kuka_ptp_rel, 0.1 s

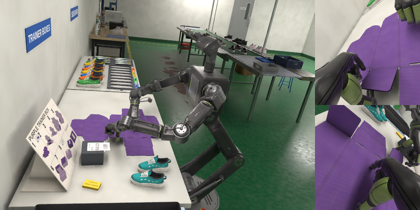R joints 53 30 -66 93 79 -60 -34, 451 -15 10, 1 5 -100, 11 99 5, 81, tips 15 -22 117, 15 105 124, 6 43 74, -10 40 66, -22 39 59. L joints 53 35 -51 69 91 -54 -47, 595 161 28, 10 -18 -98, -51 84 -21, 28, tips 16 -17 107, 16 -77 107, 6 -44 74, -10 -40 66, -21 -39 59. Torso joints 394. Base. Camera 637 1528 839, -19 -90 -39, -98 15 12

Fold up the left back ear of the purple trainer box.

R: GRIP(65.1)
L: PTP_REL {A1 -0.41, A2 -0.18, A3 0.76, A4 1.15, A5 0.23, A6 0.98, A7 0.33}
L: GRIP(33.3)
L: SET_thumb({thumb_x -0.1, thumb_y 1.9, thumb_z 1.2})
L: SET_index({index_x -0.1, index_y -1.2, index_z 1.6})
